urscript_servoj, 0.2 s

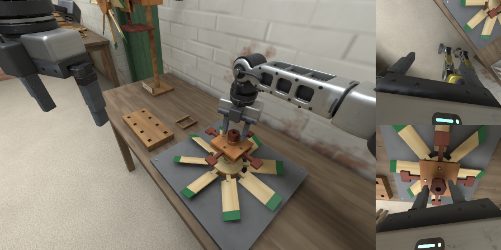R joints 89 -2 -93 49 -89 87 64, 539 24 181, 0 0 -100, -22 -98 0, 48. L joints 5 120 23 127 -50 92 -137, 278 294 376, 0 0 -100, 0 -100 0, 110. Torso joints 454. Base. Camera 120 29 538, 73 26 -63, 34 -94 0
servoj([1.5580, -0.0424, -1.6202, 0.8634, -1.5479, 1.5264, 1.1229]) # right
rq_move(144) # right
servoj([0.0818, 2.0864, 0.4020, 2.2158, -0.8739, 1.6063, -2.3980]) # left
rq_move(0) # left
set_torso([0.454])
set_base([0.000, 0.000, 0.0000])

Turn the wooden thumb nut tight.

servoj([1.5571, -0.0426, -1.6180, 0.8634, -1.5506, 1.5278, 0.6433]) # right
set_base([0.000, 0.000, -0.0001])
